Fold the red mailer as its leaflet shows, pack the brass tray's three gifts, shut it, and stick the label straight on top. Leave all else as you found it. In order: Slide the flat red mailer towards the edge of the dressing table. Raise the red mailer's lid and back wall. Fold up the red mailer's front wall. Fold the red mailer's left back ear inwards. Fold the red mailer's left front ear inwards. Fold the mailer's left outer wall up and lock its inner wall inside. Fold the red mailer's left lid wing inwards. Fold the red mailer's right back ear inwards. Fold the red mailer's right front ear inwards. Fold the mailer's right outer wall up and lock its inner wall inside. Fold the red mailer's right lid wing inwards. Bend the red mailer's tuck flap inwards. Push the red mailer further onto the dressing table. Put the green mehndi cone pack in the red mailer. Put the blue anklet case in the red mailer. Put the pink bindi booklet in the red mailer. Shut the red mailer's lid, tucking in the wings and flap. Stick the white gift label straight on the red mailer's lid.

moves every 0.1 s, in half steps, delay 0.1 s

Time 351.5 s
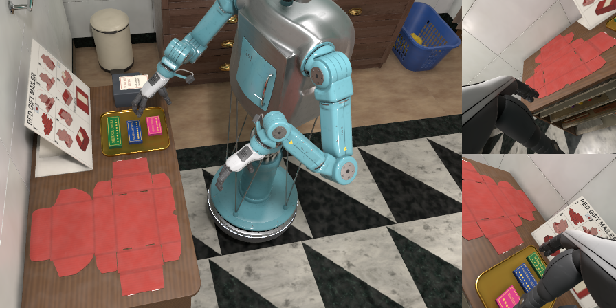C552 R452769509500600500415500447096t515488623i521606624m504606625e482760583 L523764435500600500585500553096t515512623i521394624m504394625e603757444

hold
B500503498
B502511493
B504523486
B505534480
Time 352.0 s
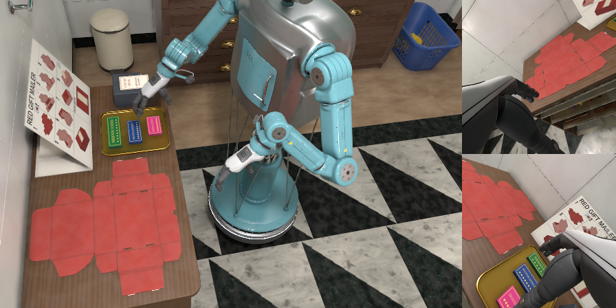C552 R453769508500600500414500448096t515488623i521606624m504606625e483760582 L523764433500600500586500551096t515512623i521394624m504394625e603757442

B506543474
B508551469
B510557465
B510561462
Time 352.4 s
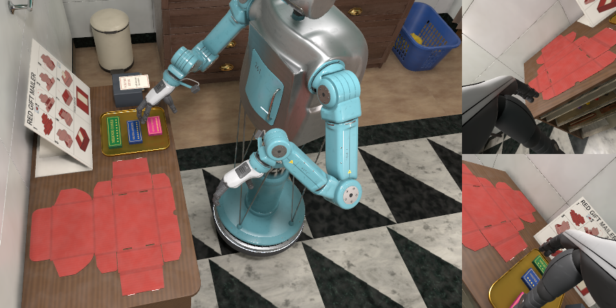C552 R458769499500600500410500456096t515488623i521606624m504606625e493760571 L521764418500600500590500544096t515512623i521394624m504394625e602757422

B511563461
B511564461
B510561462
B509557465
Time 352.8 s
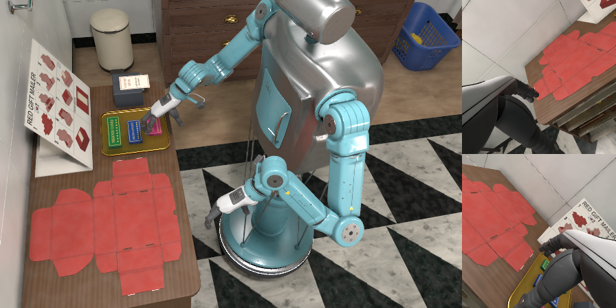C552 R464769485500600500406500467096t515488623i521606624m504606625e507760553 L517764397500600500594500533096t515512623i521394624m504394625e597757392

B508551469
B507544473
B506534478
B504524485
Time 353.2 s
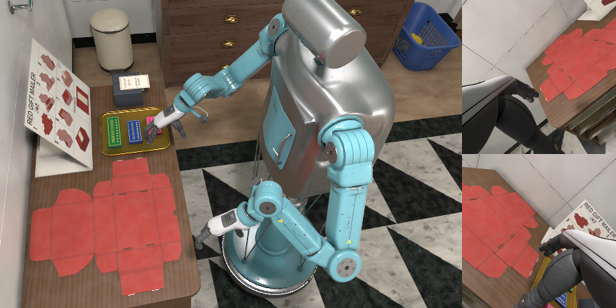C552 R467769474500600500403500476096t515488623i521606624m504606625e517760537 L511764382500600500597500524096t515512623i521394624m504394625e591757368

B502513492
hold
hold
hold
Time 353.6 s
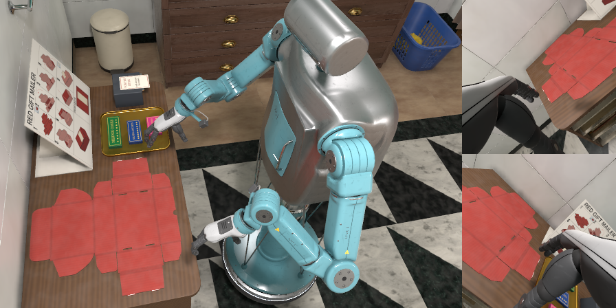C552 R467769472500600500402500478096t515488623i521606624m504606625e519760532 L510764378500600500598500522096t515512623i521394624m504394625e588757361

hold
hold
hold
hold
R500504500 L500504500
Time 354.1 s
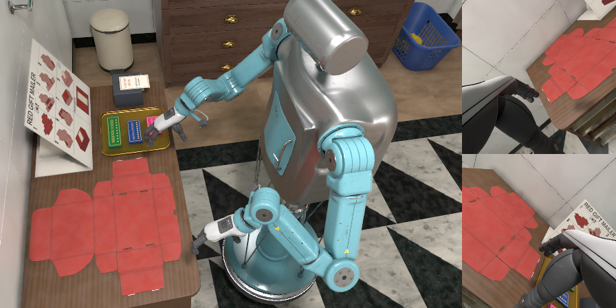C552 R467769472500600500402500478096t515488623i521606624m504606625e519760532 L510764379500600500598500522096t515512623i521394624m504394625e588757361

R500514500e507520490 L499516499e501504486
R500530500e509542483 L497534500501500499500e498516480
R499546499e511556482 L496552498502500496500e498534489
R499554499e513558485 L496564498502500496500e501544499
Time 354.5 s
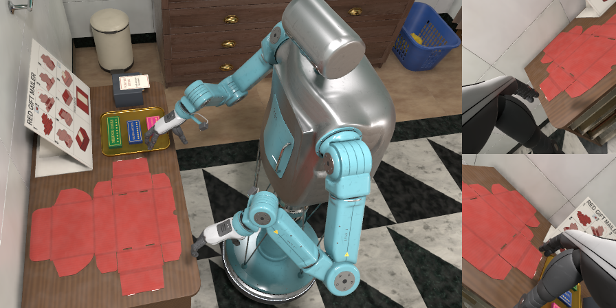C552 R467774472500600500402500478096t515488623i521606624m504606625e521764531 L510769379501600500598499522096t515512623i521394624m504394625e589759359

R500552500500500500500e510556488 L497562500502500496500e501546501
R500546500e506552489 L497556500500500497500e497544500
R500542500e503550489 L496554498500500497500e496544498
R500540500e502552487 L497554500502500496500e494544500
